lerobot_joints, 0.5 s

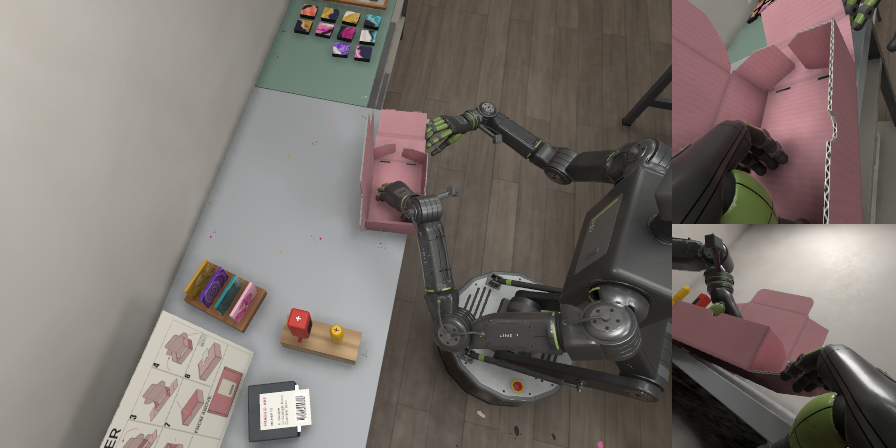R joints 21 22 7 71 115 -72 -86, 545 -224 857, 45 76 -47, 26 39 88, 68, tips 15 7 126, 21 93 127, 1 88 125, -13 96 123, -28 101 104. L joints 54 18 -47 92 42 -77 15, 559 22 877, 6 -2 -100, -81 59 -6, 60, tips 15 -9 125, 19 -83 125, 4 -85 126, -13 -85 122, -28 -87 109. Torso joints 360. Base. Camera 432 629 2025, 20 -37 -90, -89 -45 -1
{"right_j1.pos": 20.6, "right_j2.pos": 22.3, "right_j3.pos": 7.5, "right_j4.pos": 70.7, "right_j5.pos": 115.4, "right_j6.pos": -72.2, "right_j7.pos": -86.3, "right_grip.pos": 71, "right_thumb_x.pos": 15.2, "right_thumb_y.pos": 6.9, "right_thumb_z.pos": 126.3, "right_index_x.pos": 20.7, "right_index_y.pos": 93.0, "right_index_z.pos": 127.0, "right_middle_x.pos": 0.6, "right_middle_y.pos": 87.6, "right_middle_z.pos": 124.7, "right_ring_x.pos": -13.1, "right_ring_y.pos": 96.3, "right_ring_z.pos": 122.5, "right_little_x.pos": -28.3, "right_little_y.pos": 100.7, "right_little_z.pos": 103.8, "left_j1.pos": 54.0, "left_j2.pos": 18.5, "left_j3.pos": -47.5, "left_j4.pos": 92.3, "left_j5.pos": 42.0, "left_j6.pos": -76.6, "left_j7.pos": 14.7, "left_grip.pos": 62, "left_thumb_x.pos": 14.8, "left_thumb_y.pos": -9.3, "left_thumb_z.pos": 124.7, "left_index_x.pos": 18.7, "left_index_y.pos": -83.2, "left_index_z.pos": 125.1, "left_middle_x.pos": 3.5, "left_middle_y.pos": -85.1, "left_middle_z.pos": 125.9, "left_ring_x.pos": -12.6, "left_ring_y.pos": -84.9, "left_ring_z.pos": 121.8, "left_little_x.pos": -27.6, "left_little_y.pos": -87.2, "left_little_z.pos": 109.4, "t1.pos": 360.4, "forward.pos": 0.0, "left.pos": 0.0, "turn_left.pos": 0.0}

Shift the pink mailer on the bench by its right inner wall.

{"right_j1.pos": 21.7, "right_j2.pos": 22.5, "right_j3.pos": 5.6, "right_j4.pos": 71.6, "right_j5.pos": 114.0, "right_j6.pos": -72.2, "right_j7.pos": -85.0, "right_grip.pos": 100, "right_thumb_x.pos": 14.8, "right_thumb_y.pos": -6.3, "right_thumb_z.pos": 124.1, "right_index_x.pos": 20.9, "right_index_y.pos": 105.0, "right_index_z.pos": 123.4, "right_middle_x.pos": 7.4, "right_middle_y.pos": 110.1, "right_middle_z.pos": 124.4, "right_ring_x.pos": -11.2, "right_ring_y.pos": 101.6, "right_ring_z.pos": 121.2, "right_little_x.pos": -28.3, "right_little_y.pos": 100.0, "right_little_z.pos": 104.2, "left_j1.pos": 53.7, "left_j2.pos": 17.6, "left_j3.pos": -48.9, "left_j4.pos": 90.0, "left_j5.pos": 43.4, "left_j6.pos": -77.5, "left_j7.pos": 13.4, "left_grip.pos": 64, "left_thumb_x.pos": 14.6, "left_thumb_y.pos": -9.0, "left_thumb_z.pos": 124.7, "left_index_x.pos": 23.8, "left_index_y.pos": -86.3, "left_index_z.pos": 126.1, "left_middle_x.pos": 5.5, "left_middle_y.pos": -86.3, "left_middle_z.pos": 126.8, "left_ring_x.pos": -12.6, "left_ring_y.pos": -84.4, "left_ring_z.pos": 121.7, "left_little_x.pos": -27.4, "left_little_y.pos": -87.2, "left_little_z.pos": 109.7, "t1.pos": 360.0, "forward.pos": 0.0, "left.pos": 0.0, "turn_left.pos": 0.0}
